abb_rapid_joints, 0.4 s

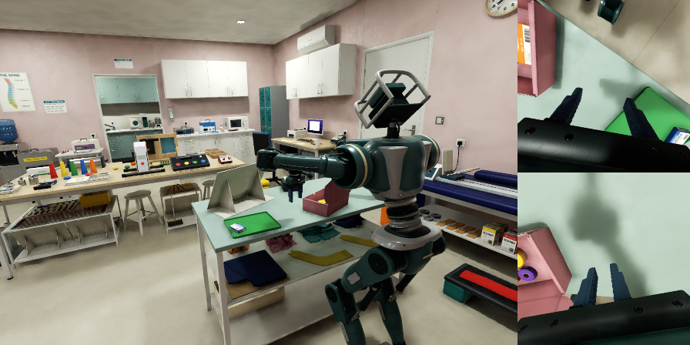R joints 91 38 -93 78 -86 95 20, 523 -234 142, -13 -4 -99, 34 -94 0, 22. L joints 105 61 -112 122 -88 78 78, 379 247 129, 0 -1 -100, -31 95 -1, 68. Torso joints 364. Base. Camera -675 944 609, 88 -41 -26, -43 -90 -5
T_ROB_R: MoveAbsJ [90.8,37.7,-93.4,77.8,-85.8,94.7,20.2], vmax, fine, tool0;
T_ROB_R: g_MoveTo 21.6;
T_ROB_L: MoveAbsJ [105.4,61.0,-112.4,122.3,-88.5,78.2,77.9], vmax, fine, tool0;
T_ROB_L: g_MoveTo 67.5;
Set_torso [364.4];
Set_base [0.0,0.0,0.0];

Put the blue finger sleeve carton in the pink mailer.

T_ROB_R: MoveAbsJ [90.8,37.7,-93.4,77.8,-85.9,94.7,20.2], vmax, fine, tool0;
T_ROB_L: MoveAbsJ [105.1,74.8,-113.0,112.3,-89.7,80.7,54.7], vmax, fine, tool0;
T_ROB_L: g_MoveTo 72.5;
